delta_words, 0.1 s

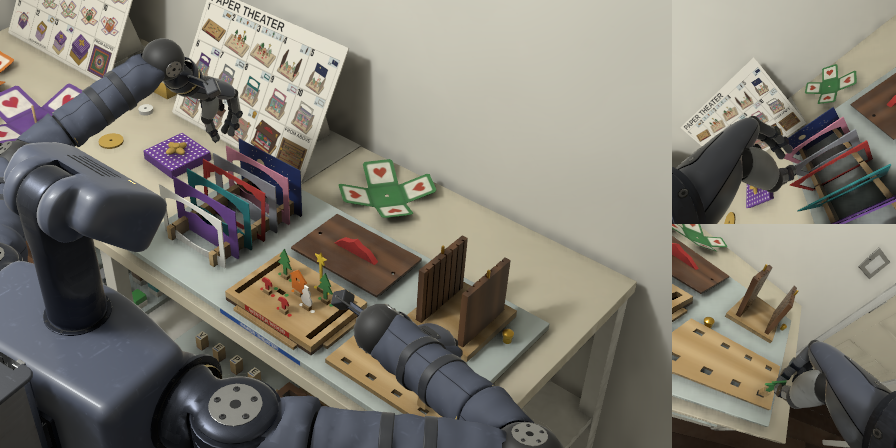R 132 1159 1070, 4 100 5, 75 -6 66, 0, tips 15 40 125, 16 53 126, 6 43 73, -10 40 65, -21 40 58. L -224 1055 1603, 0 100 0, -66 0 -75, 16, tips 15 -31 124, 23 -63 125, 6 -62 125, -10 -40 66, -21 -39 59. Base. Camera 2066, 0 62 78, 100 1 0

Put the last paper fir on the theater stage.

R left 12 up 39 away 14 tipaway 0t501509497i502491497m500500497r500500497l500500498 L right 0 close 1t500500500i501500500m500501500r499500500l500500500 B500500500
